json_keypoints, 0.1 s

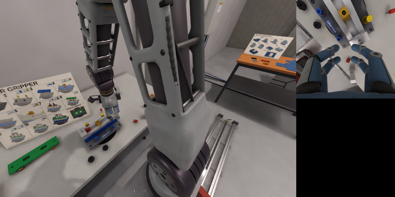R 641 -7 127, -1 1 -100, 85 -52 -1, 29, tips 18 -23 146, 18 22 147, -18 22 146, -18 -22 147. Base. Camera 258 129 564, 51 -54 -66, -73 -69 0
{"arm": {"points": [642.1, -8.2, 247.0, 620.2, 5.5, 127.3, 662.2, -20.3, 126.8], "thumb": [18.5, -22.8, 146.4], "index": [18.4, 22.4, 146.5], "middle": [-18.4, 22.2, 146.4], "ring": [-18.4, -22.1, 146.5]}, "base": [0.0, 0.0, 0.000]}

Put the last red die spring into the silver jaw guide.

{"arm": {"points": [623.2, -54.1, 220.3, 605.1, -37.0, 100.4, 640.4, -71.4, 100.3], "thumb": [18.5, -22.9, 146.4], "index": [18.4, 22.7, 146.4], "middle": [-18.4, 22.2, 146.1], "ring": [-18.4, -22.0, 146.4]}, "base": [0.0, 0.2, 0.000]}
